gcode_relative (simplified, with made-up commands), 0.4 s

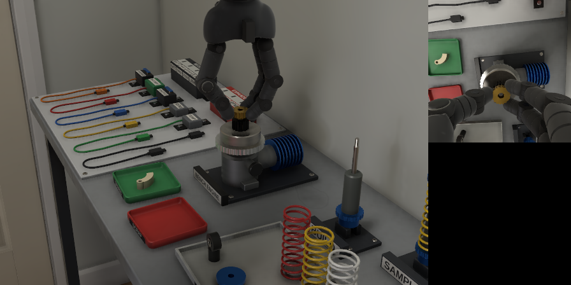R 569 280 142, 1 1 -100, 99 17 1, 14, tips 0 -20 176, 15 17 178, -15 16 177. Camera 421 -615 529, 11 89 -45, 99 -12 -1

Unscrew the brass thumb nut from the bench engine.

G91 G1 X0.1 Y0.1 Z0.1 A-0.1 B-0.3 C-2.1 S18.0
M100 (thumb) 0.0 -14.4 4.8
M100 (index) 0.0 9.6 2.5
M100 (middle) 0.0 9.7 2.7
